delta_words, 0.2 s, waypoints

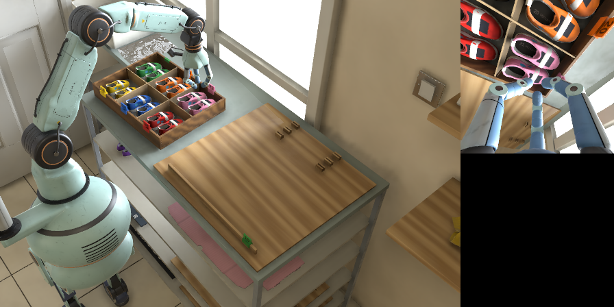R -102 1199 1531, 7 100 1, 75 -6 66, 18, tips 0 -17 147, 15 9 147, -15 9 147. Base. Camera 2144, 1 71 70, 100 -1 0

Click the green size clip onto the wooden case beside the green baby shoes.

R right 19 near 63 tipaway 0 open 1t500500500i500500500m500499500 B500500500
